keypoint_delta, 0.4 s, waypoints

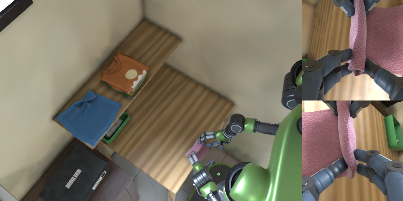R 211 1602 529, -85 52 -5, -50 -79 36, 6, tips 0 -13 146, 12 9 148, -12 11 147. L 157 1602 453, -24 52 82, 50 79 -36, 6, tips 0 17 145, 12 -6 147, -12 -5 147. Base. Camera 2493, -4 90 44, 100 4 0

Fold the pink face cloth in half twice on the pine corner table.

R493512505498497502504507497t500515493i500487494m500489496 L492511506499499500504509496t500486494i500512494m500512494 B500500500
